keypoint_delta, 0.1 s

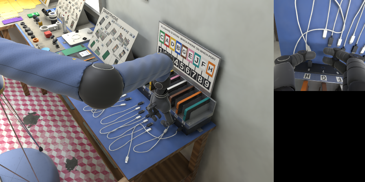R 128 957 868, 5 100 3, -63 1 78, 19, tips 0 -22 159, 15 20 160, -15 20 161. Base. Camera 1001, 1 66 75, 100 -1 0

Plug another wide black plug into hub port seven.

R462503504499501498496500507t500500501i500500500m500499500 B500500500
